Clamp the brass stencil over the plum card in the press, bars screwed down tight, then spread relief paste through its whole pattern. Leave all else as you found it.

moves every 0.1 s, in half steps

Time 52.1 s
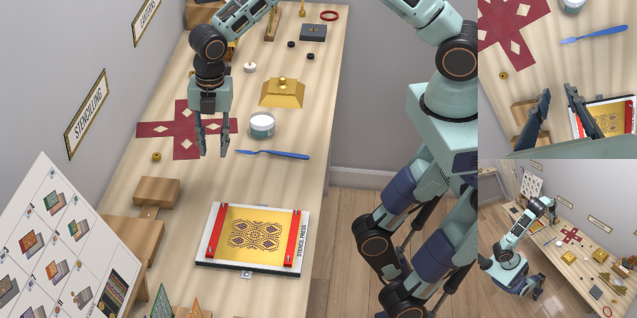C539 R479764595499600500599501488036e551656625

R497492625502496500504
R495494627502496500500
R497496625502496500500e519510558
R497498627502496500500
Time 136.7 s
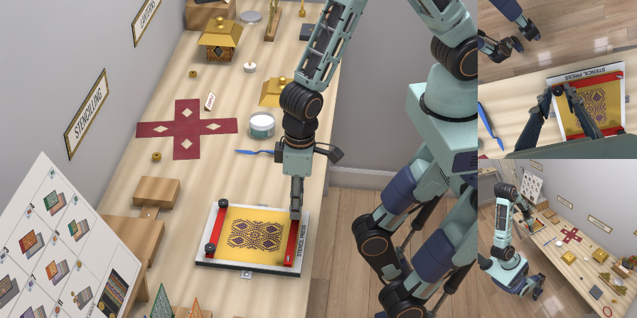C539 R526777553499600500495500400032e569639588

R500500500502386500500e476510539
R500502500502382500500
R500500500500386498500
R500500500500384498500
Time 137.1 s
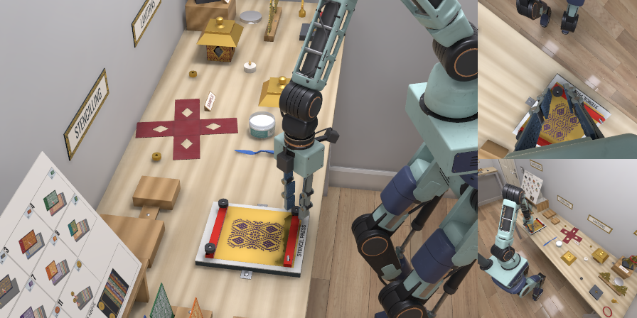C539 R526777553500600500574500433032e564641596

R500500500500384500500
R500500500500382500500
R502500500500384500500
R500500500500384500500
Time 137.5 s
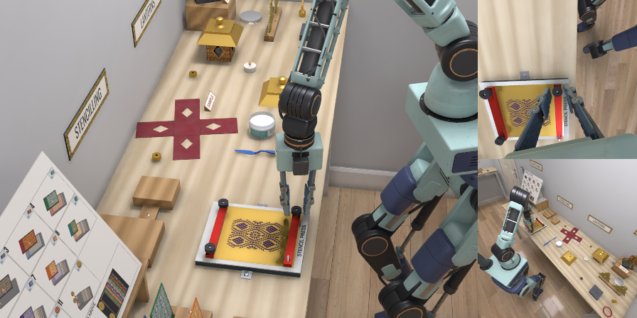C539 R526777553500600500599500515032e560644604

R500502500500384500500
R498502500500384500500
R500500500500386500500e477528541
R500500500500384500500
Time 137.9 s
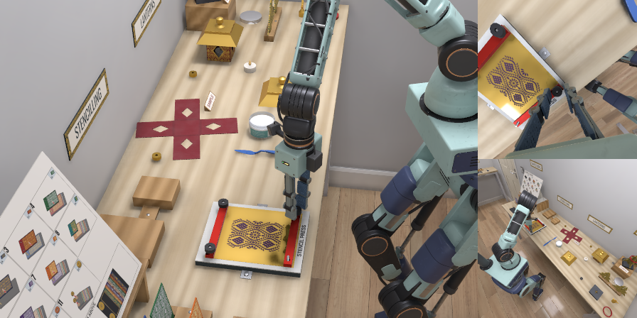C539 R526777553500600500551500586032e555649612

R500500500500384500500
R500500500500386500500
R500500500500382502500
R500502500500392502478e480532533
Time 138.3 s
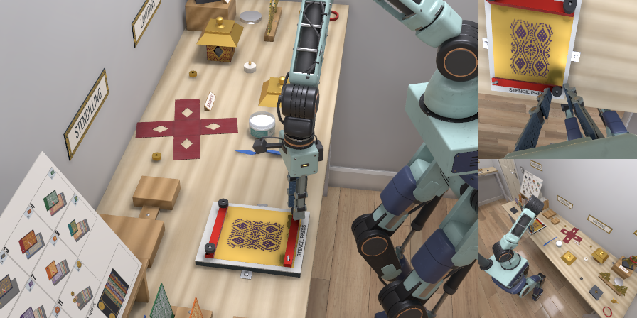C539 R526777553500600500468500595032e551655619

R502502500500430500500
hold
R500500500
hold
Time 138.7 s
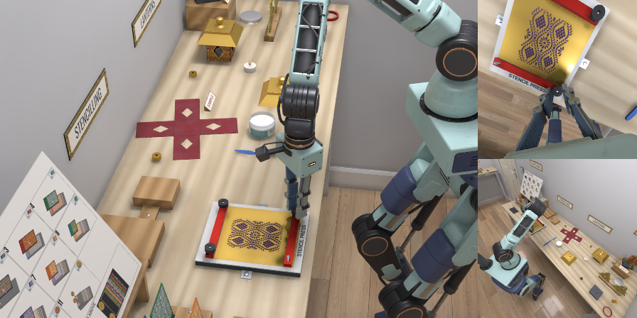C539 R526777553500600500449500586023e549659622

hold
hold
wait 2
R500500500500544500500
R500500502500590500500
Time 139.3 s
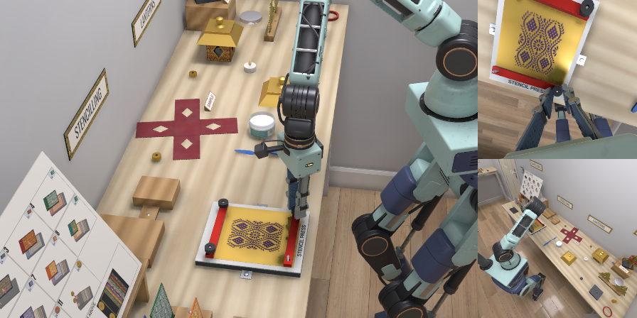C539 R526777553500600500470500595023e549657621

R500500502500608500500
R500500502500610500500
R500500502500606500500
R500500502500606500500e519478470
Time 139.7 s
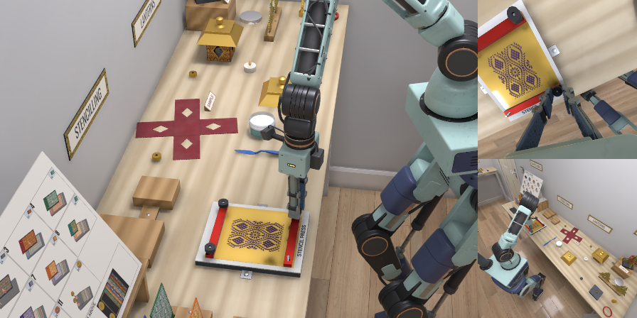C539 R526777552500600500548500588023e554650614

R500500502500610500500
R500500502500610500500
R500500502500608500500
R500500502500610498500
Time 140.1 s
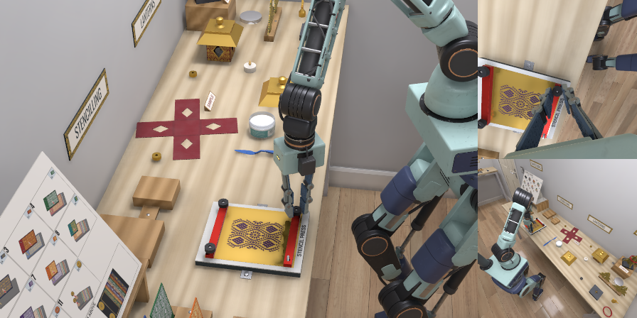C539 R526777552500600499597500525023e558646607

R500500502500610498500
R500500502502610500500
R500500502502606500500
R500500502500606500500
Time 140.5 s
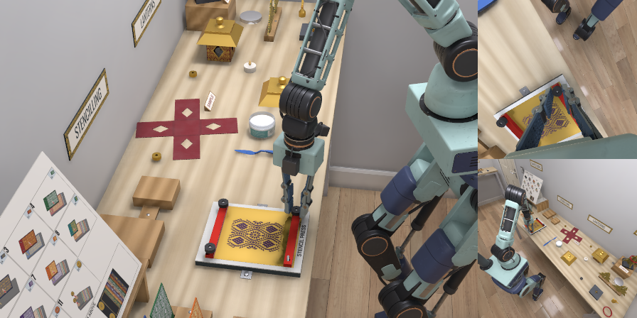C539 R526777552500600500584500446023e563642599

R500500504500608500500
R500500502500608498500e515492472
R500500502500606498500
R500500502500610500500
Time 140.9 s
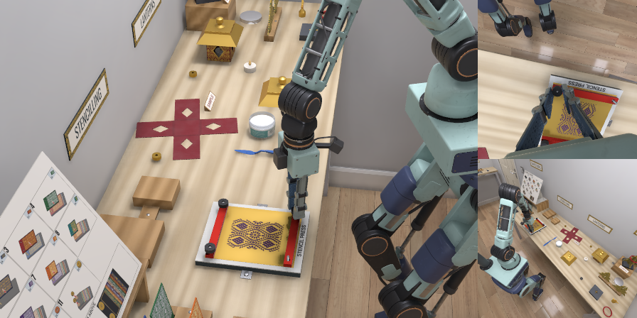C539 R526777552500600500519500402023e567640592

R502500502500610500500
R502500502500608500500
R502500502500608500500
R500500502500606500500e513498474
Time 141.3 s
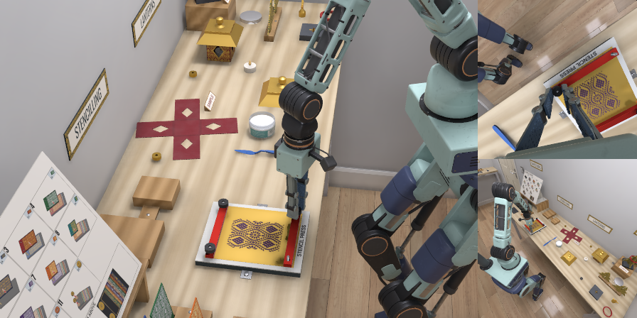C539 R526777552500600500441500419023e571639585

R500500502500610500500
R500500502500604500500
R502500500500576500500
R502500500500550500500
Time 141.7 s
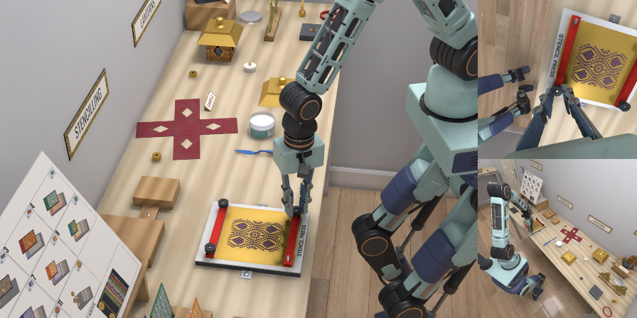C539 R526777553500600500404500471022e574639580

R500500500500500500500
hold
hold
hold
hold
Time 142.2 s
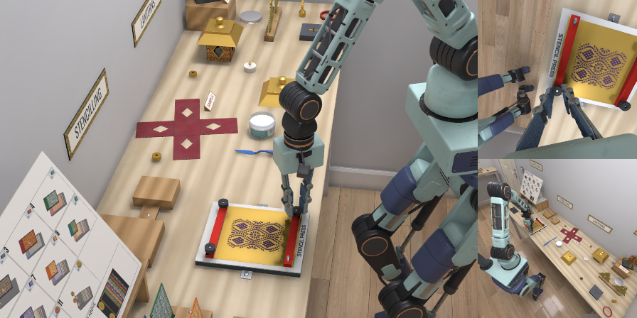C539 R526777553500600500405500469021e574639580

R500500500500498500512
hold
hold
hold
hold
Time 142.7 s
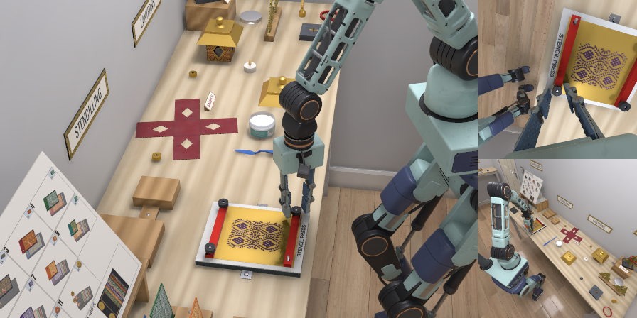C539 R526777553500600500405500468034e574639580

R500488502
R501472506
R504466530500496500500
R509472563500494500503
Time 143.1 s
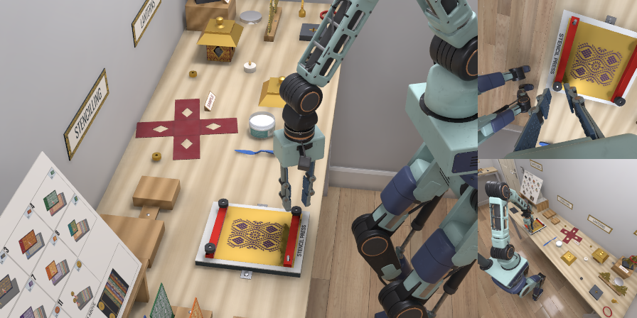C539 R526773556500600500406500467034e577636583

R513480593500492500500
R516486617500490500500
R519492625500490498500
R517494625502490498500
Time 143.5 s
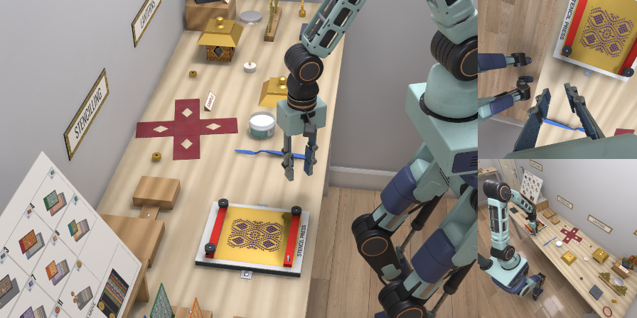C539 R529769579500600499408499460037e582631595

R517494627502488500500
R517496625502488500503
R519498627502490500500
R517498625502490500500
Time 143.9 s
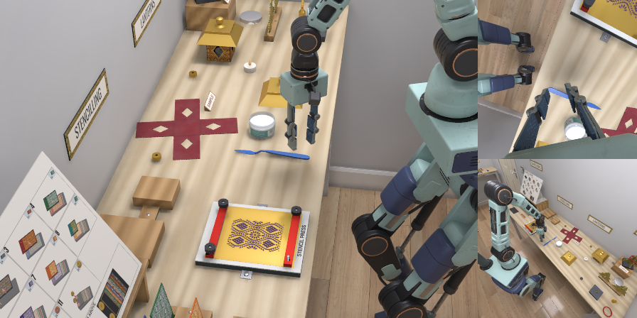C539 R533768607500600499412499453040e586628606

R517498627502488500500
R517498629502488500500
R517500629502488500500
R519500625502490498500
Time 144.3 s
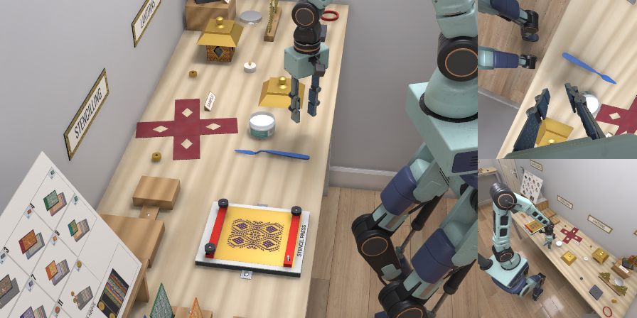C539 R536768634499600499416499445040e586628616

R519500627502490498503
R517500629502488500500
R517500625502488500500
R517500625504490500500e497518561
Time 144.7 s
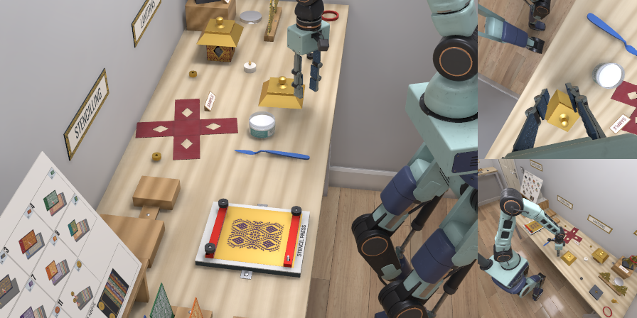C539 R539768662500600499421499439043e585632628

R517502625502490500500e497522563
R519502629502488500500e495526563
R519502625502488500500
R517502623502490500500
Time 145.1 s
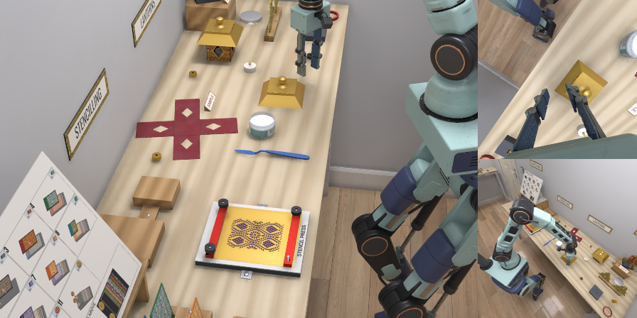C539 R543768690500600499427500432043e584637642

R517506623502490500500
R517506625502490502500
R518510621502490502500
R517512611502492500500
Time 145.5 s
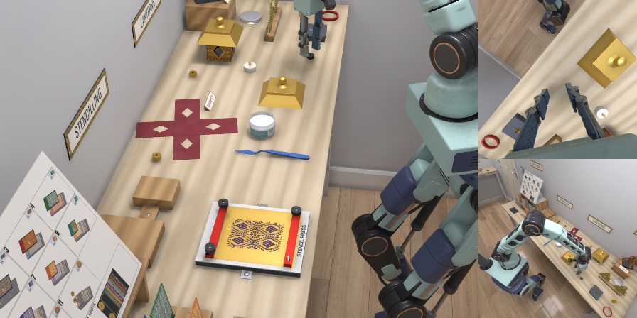C539 R546770717500600499432499427043e583647658

R510516587502492500500
R507520558
R503516528
R499506508502498500500
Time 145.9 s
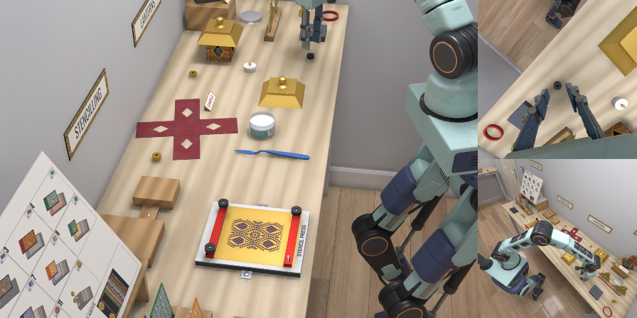C539 R548773731500600499435499424043e583656666

hold
R500500498
hold
hold
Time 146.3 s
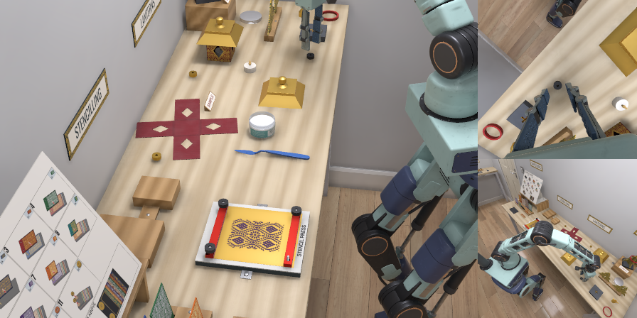C539 R548774731500600500436500424043e583656666

R500504500500500500492
R500524498
R500544498502502502500
R498548498
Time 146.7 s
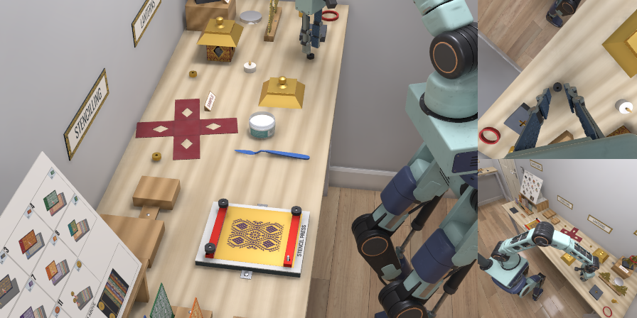C539 R548779731500600500435500424035e582658668

R500538498500500500500
R500522500
R500508500
hold
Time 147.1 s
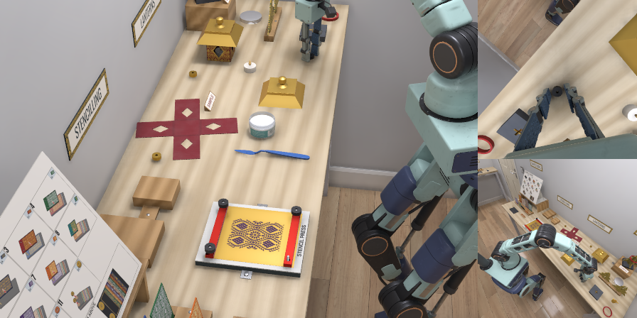C539 R548784730500600500435500424035e581660669

R500500500500500500481
hold
R500500500
hold
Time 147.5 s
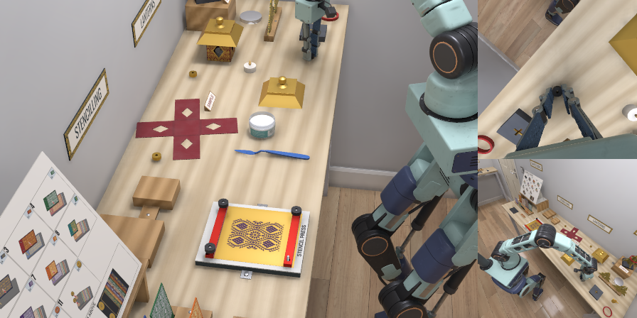C539 R548784730500600500435500424022e581660669

hold
hold
R499482492500494500500
R498466480500484500500
R492460447500466500500
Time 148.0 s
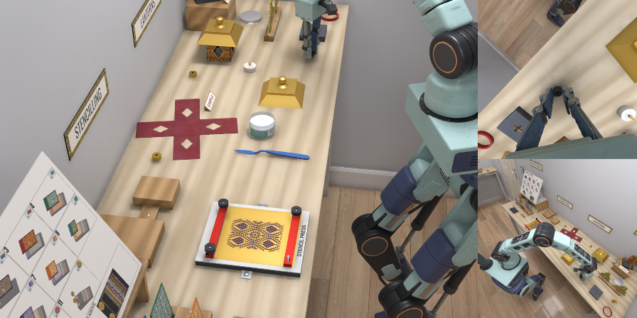C539 R548780729500600500439500420022e582657667

R486464413500446500500
R483468387500432498500
R481472375500424498500
R481476371498424498500
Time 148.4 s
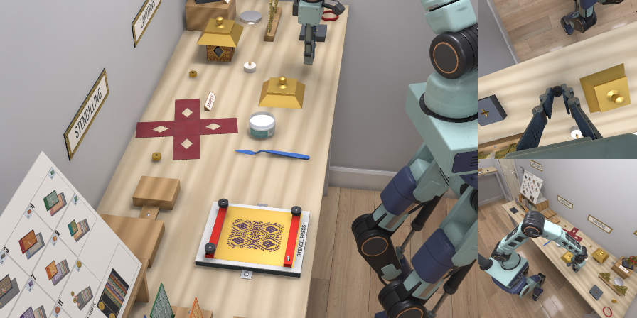C539 R545773706500600501483501401022e586644655

R480478367498422498500
R481482369498422498500
R479484372498424500500
R479484370498424500500
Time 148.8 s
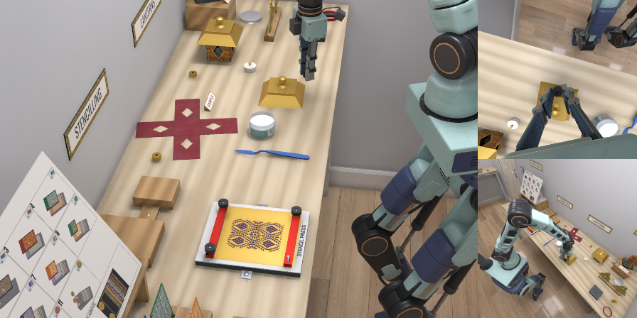C539 R541769677500600501541501409022e590635642

R480484367498424498500
R480488367498424498500
R478490368498424500500e510484465
R479490370498424500500
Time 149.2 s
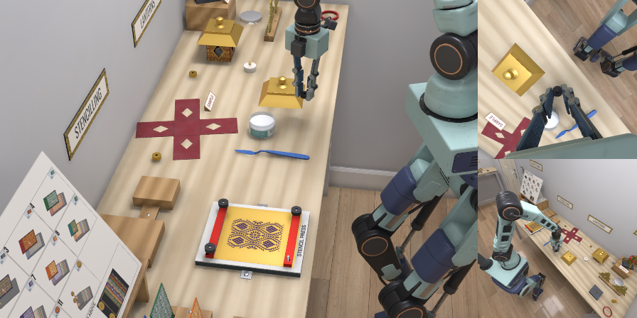C539 R537766648500600501584501446022e592630632

R481490369498422498500
R481492369498424498500
R479492370498426500500
R478492366498422500500
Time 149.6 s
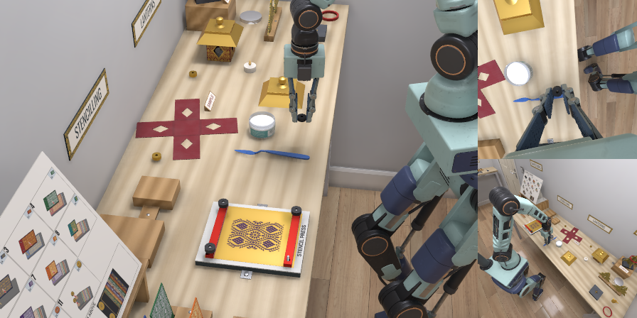C539 R533764619500600501600500502022e591628624

R478494368498424500500
R478496368498424500500
R481498369498424500500
R480498367498424500500
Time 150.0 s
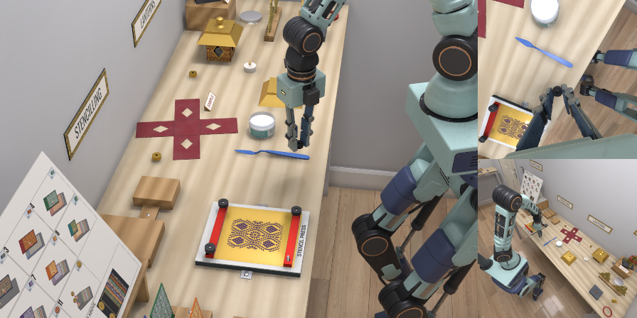C539 R529763591500600501582500557022e583630620

R480500365498424500500
R478502366498422500500
R479504370498424500500e426544474
R481506369498424500500e424550467
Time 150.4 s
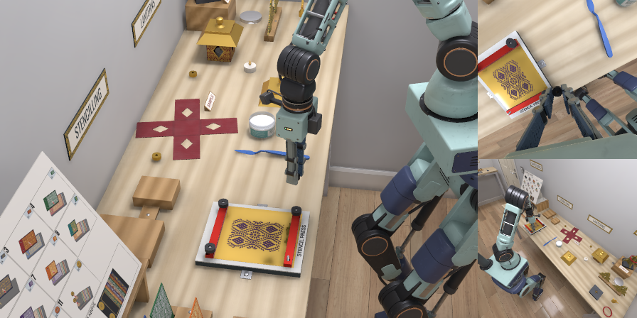C539 R525763561500600501536499593022e568638614

R481508369500424500500e426556454
R480512367500424502500e429562444
R481518373498426502500
R482528381498428500500
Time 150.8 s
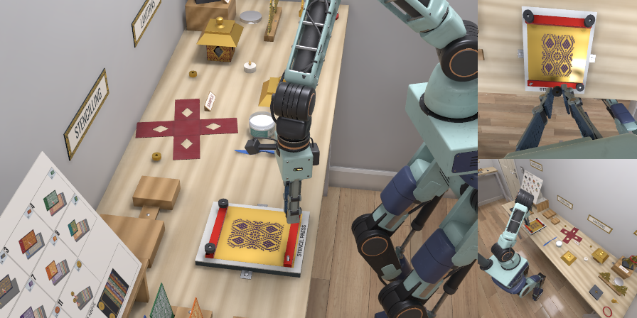C539 R522766533500600501478499598022e552652601

R484534401498438500500
R491532437498458502500
R495526472498476502500
R497518492498488500500
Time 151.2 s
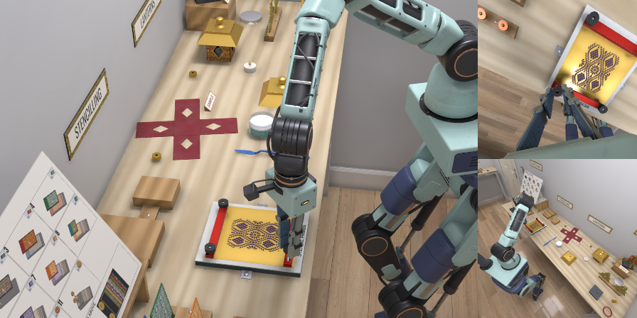C539 R520773517500600501446499584022e545663591

R498508498498494500500
R500504498
hold
hold
